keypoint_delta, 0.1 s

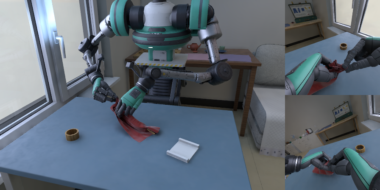R -132 364 843, 81 46 -36, -40 0 -92, 0, tips 15 43 125, 24 50 125, 6 49 126, -10 43 56, -22 42 51. L -107 418 803, -44 87 23, 46 -1 89, 2, tips 15 -37 126, 25 -54 126, 7 -53 126, -10 -42 57, -22 -42 52. Base. Camera 478, -1 39 92, 100 3 0

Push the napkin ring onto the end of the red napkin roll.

R497511504500501500500501500t501514495i497493497m499493496r500500500l501500501 L500500500498500496502500504t501484495i498507498m499507497r500500500l500500500 B500500500
